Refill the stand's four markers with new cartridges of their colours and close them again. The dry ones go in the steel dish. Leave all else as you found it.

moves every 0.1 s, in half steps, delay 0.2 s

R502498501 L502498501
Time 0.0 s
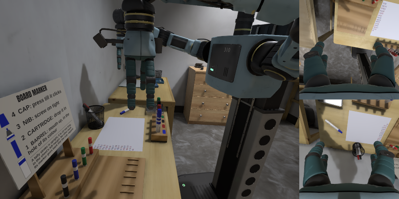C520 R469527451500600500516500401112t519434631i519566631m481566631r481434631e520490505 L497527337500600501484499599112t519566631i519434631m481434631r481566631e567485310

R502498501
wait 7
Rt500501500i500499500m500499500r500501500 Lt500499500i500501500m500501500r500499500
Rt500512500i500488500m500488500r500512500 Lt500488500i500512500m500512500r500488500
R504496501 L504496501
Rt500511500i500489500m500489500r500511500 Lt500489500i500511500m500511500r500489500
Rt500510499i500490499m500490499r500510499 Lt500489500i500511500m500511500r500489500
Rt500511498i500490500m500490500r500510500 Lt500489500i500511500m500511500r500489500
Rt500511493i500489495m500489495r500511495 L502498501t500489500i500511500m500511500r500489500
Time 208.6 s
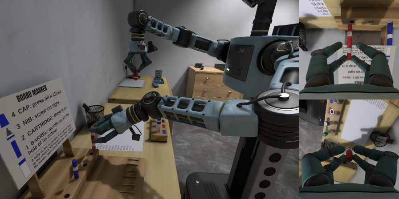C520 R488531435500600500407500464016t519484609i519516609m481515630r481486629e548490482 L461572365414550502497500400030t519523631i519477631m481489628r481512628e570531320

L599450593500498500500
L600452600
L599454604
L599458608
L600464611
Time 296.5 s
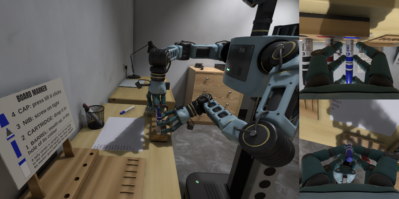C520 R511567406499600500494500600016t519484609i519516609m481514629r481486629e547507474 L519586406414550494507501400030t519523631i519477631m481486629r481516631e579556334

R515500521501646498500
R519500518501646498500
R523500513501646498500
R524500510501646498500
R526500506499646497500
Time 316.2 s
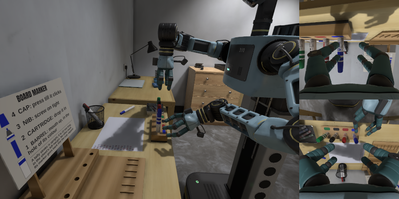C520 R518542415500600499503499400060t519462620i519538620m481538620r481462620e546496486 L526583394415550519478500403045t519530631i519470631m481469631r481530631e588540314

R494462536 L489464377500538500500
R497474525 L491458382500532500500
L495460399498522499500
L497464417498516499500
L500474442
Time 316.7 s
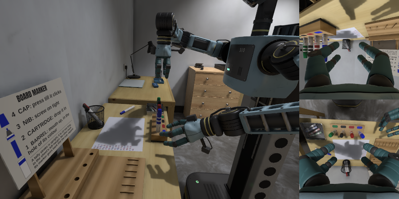C520 R517532424500600499503499400060t519462620i519538620m481538620r481462620e547491493 L523576369425549543450500413045t519530631i519470631m481469631r481530631e608505301

L498482461
L500490478
L499494491500500500500
hold
hold
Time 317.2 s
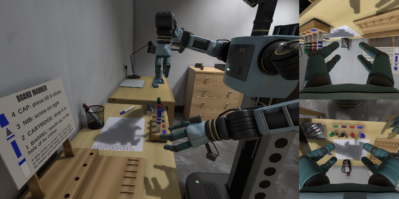C520 R516532424500600499503499400060t519462620i519538620m481538620r481462620e547491493 L522572361427550546447500415045t519530631i519470631m481469631r481530631e614500301

hold
hold
hold
hold
hold
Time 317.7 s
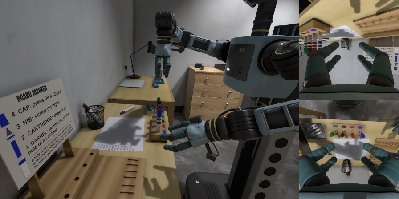C520 R516532424500600499503499400060t519462620i519538620m481538620r481462620e547491493 L522572361427550546447500415045t519530631i519470631m481469631r481530631e614500301

hold
hold
hold
hold
hold
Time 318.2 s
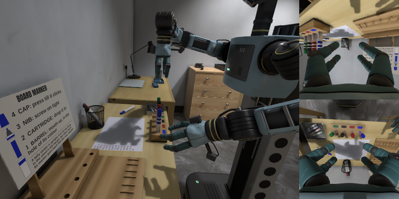C520 R516532424500600499503499400060t519462620i519538620m481538620r481462620e547491493 L522572361427550546447500415045t519530631i519470631m481469631r481530631e614500301

done
